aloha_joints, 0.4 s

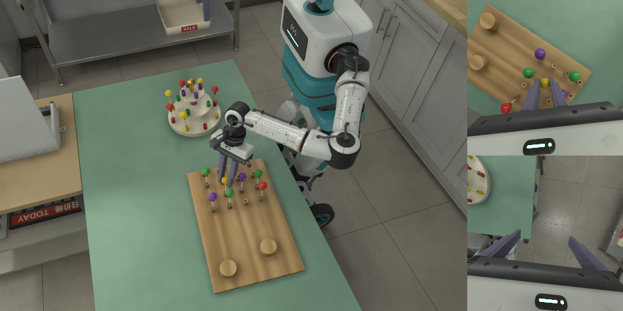R joints 111 79 -87 107 -78 112 -150, 370 -420 232, 0 0 -100, 0 -100 0, 128. L joints 86 62 -85 106 74 -90 83, 494 352 96, 20 16 -97, 63 -78 0, 25. Torso joints 321. Base. Camera 676 1048 1148, -18 -59 -79, -96 29 0
[1.505, 1.078, -1.488, 1.850, 1.292, -1.571, 1.447, 0.20, 1.945, 1.386, -1.514, 1.871, -1.369, 1.953, -2.615, 1.00, 0.321, 0.000, 0.000, 0.000]

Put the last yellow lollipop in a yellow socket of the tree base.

[1.545, 1.073, -1.458, 1.848, 1.327, -1.628, 1.436, 0.15, 1.945, 1.386, -1.515, 1.870, -1.369, 1.953, -2.615, 1.00, 0.321, 0.000, 0.000, 0.000]
